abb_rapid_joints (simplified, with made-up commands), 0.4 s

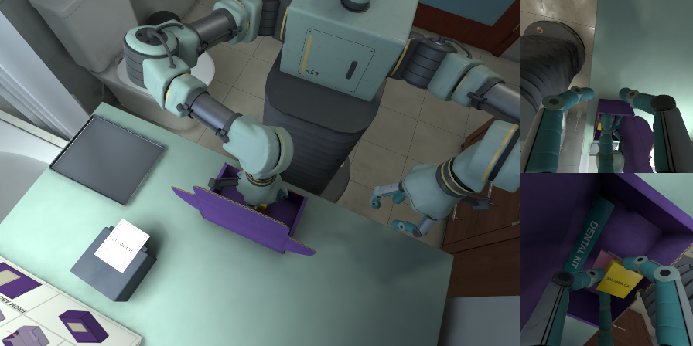R joints 109 19 -97 97 -109 105 45, 492 -47 67, 7 0 -100, -100 4 -7, 39, tips 0 -11 143, 33 15 146, -31 15 145. L joints 119 50 -88 109 -103 117 61, 434 217 176, 8 -18 -98, 79 61 -5, 44, tips 0 30 147, 26 -15 147, -26 -15 147. Torso joints 251. Base. Camera 702 17 745, -38 -11 -92, -37 93 4
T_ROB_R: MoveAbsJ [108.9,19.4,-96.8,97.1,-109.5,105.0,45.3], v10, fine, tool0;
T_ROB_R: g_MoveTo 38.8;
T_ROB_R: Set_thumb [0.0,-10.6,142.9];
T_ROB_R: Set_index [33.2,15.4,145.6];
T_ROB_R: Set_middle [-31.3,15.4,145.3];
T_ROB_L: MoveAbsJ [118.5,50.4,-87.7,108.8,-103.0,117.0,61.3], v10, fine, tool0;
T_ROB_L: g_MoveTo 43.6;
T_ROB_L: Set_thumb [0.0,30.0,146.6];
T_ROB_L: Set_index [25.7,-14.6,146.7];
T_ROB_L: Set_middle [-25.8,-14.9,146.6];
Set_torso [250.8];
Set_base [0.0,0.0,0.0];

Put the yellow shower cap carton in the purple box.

T_ROB_R: MoveAbsJ [107.2,19.6,-97.3,98.2,-111.2,103.1,47.3], v50, fine, tool0;
T_ROB_R: g_MoveTo 25.3;
T_ROB_R: Set_thumb [0.0,-10.6,142.4];
T_ROB_R: Set_index [31.3,14.9,145.1];
T_ROB_R: Set_middle [-29.3,15.0,144.9];
T_ROB_L: MoveAbsJ [118.6,50.4,-87.7,108.8,-103.0,117.1,61.3], v10, fine, tool0;
T_ROB_L: g_MoveTo 43.5;
T_ROB_L: Set_thumb [0.0,29.4,146.8];
T_ROB_L: Set_index [26.0,-14.7,146.8];
T_ROB_L: Set_middle [-25.8,-14.8,146.4];
Set_base [0.2,0.0,0.0];
